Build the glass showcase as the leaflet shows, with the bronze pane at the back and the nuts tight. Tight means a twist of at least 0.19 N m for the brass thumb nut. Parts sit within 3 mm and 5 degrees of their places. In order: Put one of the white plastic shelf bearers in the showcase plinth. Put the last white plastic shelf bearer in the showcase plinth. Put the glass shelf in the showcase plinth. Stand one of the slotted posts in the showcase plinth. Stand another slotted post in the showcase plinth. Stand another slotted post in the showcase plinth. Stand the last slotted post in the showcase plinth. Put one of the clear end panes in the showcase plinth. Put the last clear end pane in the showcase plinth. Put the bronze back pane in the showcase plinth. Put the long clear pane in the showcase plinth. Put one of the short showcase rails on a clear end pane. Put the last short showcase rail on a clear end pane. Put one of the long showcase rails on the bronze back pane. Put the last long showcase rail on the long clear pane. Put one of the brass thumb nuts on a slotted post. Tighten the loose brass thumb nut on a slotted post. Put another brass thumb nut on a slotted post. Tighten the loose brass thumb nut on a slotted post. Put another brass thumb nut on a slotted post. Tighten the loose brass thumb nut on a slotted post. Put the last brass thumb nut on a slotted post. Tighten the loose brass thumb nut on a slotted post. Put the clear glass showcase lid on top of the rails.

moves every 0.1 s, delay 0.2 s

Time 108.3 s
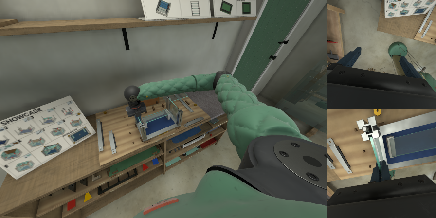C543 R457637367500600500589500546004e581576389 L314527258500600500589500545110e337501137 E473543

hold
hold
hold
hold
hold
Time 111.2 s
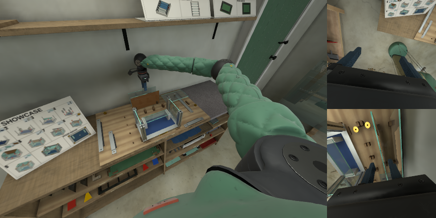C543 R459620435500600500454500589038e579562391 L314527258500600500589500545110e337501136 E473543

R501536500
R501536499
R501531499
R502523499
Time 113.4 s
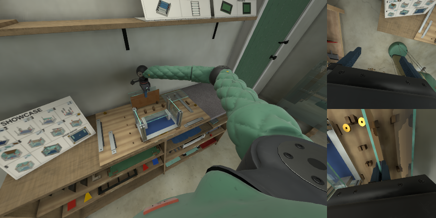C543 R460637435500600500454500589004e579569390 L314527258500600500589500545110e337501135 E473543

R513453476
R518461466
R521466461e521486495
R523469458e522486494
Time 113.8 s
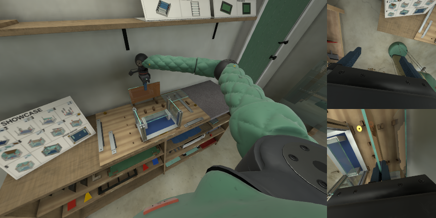C543 R463616429500600500454500589004e584561390 L314528258500600500589500545110e337501136 E473543

R523470458
R521472458
R518480464
R516489470
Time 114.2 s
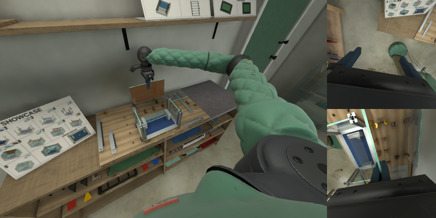C543 R471603412499600501454499589004e596554387 L314527258500600500589500545110e337501136 E473543

R510501483
R504509495
R501508500
hold
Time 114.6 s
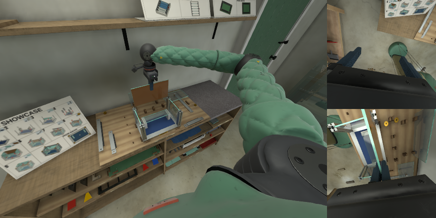C543 R477598400500600500454499589004e603553384 L314527258500600500589500545110e336501137 E473543

hold
hold
R502497498
hold
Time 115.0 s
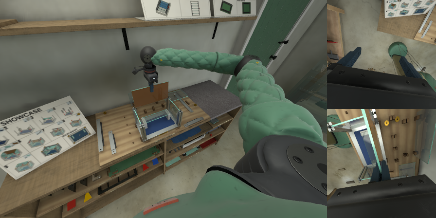C543 R477601399500600500454500589004e603554384 L314527258500600500589500545110e337501136 E473543

R501499500
R501501500
R501502500
R501503499
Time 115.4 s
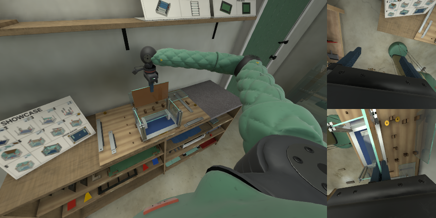C543 R477601400500600500454500589004e603554384 L314527258500600500589500545110e336501136 E473543

R501502499
R502501499
R502500499
hold
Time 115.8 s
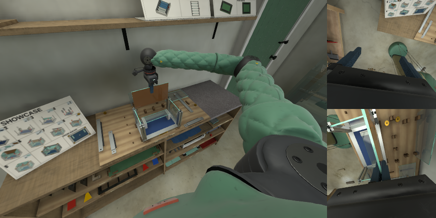C543 R477603399500600500454500589004e603555384 L314527258500600500589500545110e337501136 E473543

hold
hold
R501504500
R502511500
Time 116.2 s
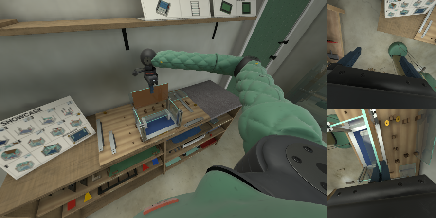C543 R477603399500600500454500589004e603555384 L314527258500600500589500545110e337501136 E473543

R502516499e497507501
R502518499e497506501
R501520499e494506502
R501520499e494509502
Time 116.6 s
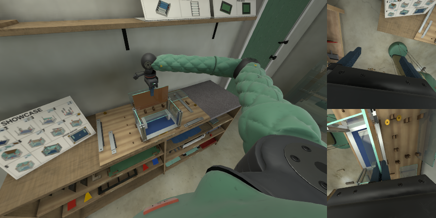C543 R477610399500600500454500589004e603558384 L314528258500600500589500545110e337501136 E473543

R501519500
R502520500
R502519499
R502519499
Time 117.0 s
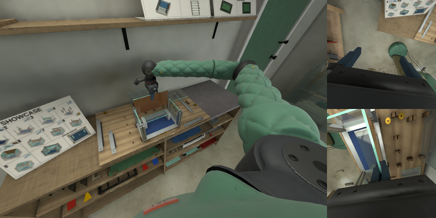C543 R477619400500600500454500589004e603560384 L314527258500600500589500545110e337501136 E473543

R502520499
R501520500
R501518499
R502516499
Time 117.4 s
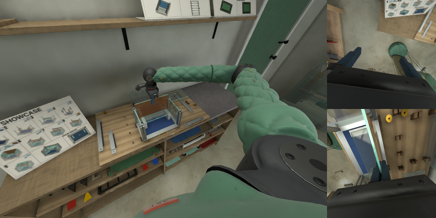C543 R477629400500600500454500589004e603564383 L314527258500600500589500545110e337501136 E473543

R502511499
R501508499
hold
hold
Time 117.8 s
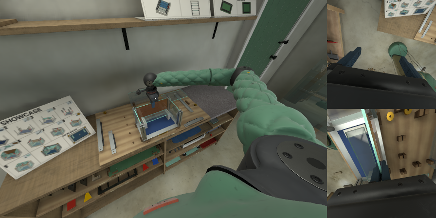C543 R477636399500600500454500589004e603568383 L314527258500600500589500545110e337501136 E473543

hold
R502499500500500500518
hold
hold
hold
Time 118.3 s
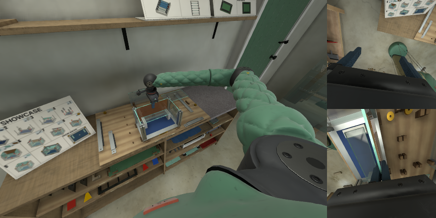C543 R477637400500600500454500589004e602568383 L314527258500600500589500545110e337501136 E473543

hold
R501499499
hold
hold
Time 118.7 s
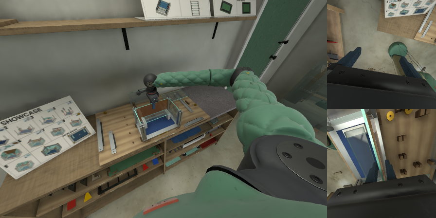C543 R477637400500600500454500589022e602568383 L314527258500600500589500545110e337501136 E473543

hold
R502491500
R501482500
R500467501e496487503
R498458506500500500516e492481505
